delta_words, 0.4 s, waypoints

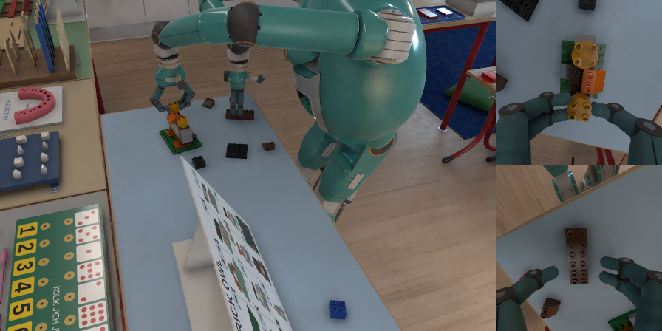R -14 767 1184, -1 100 0, -4 0 -100, 56, tips 0 -37 135, 12 36 136, -12 35 136. L -206 710 1082, 2 100 -1, -86 1 -52, 23, tips 0 23 129, 12 -18 131, -12 -18 131. Base. Camera 804, 2 65 76, 100 -3 0

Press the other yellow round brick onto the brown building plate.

R right 0 close 1t500500500i500500500m500500500 L down 5 near 1 tipaway 0 close 15t500483491i500516491m500516491 B500500500
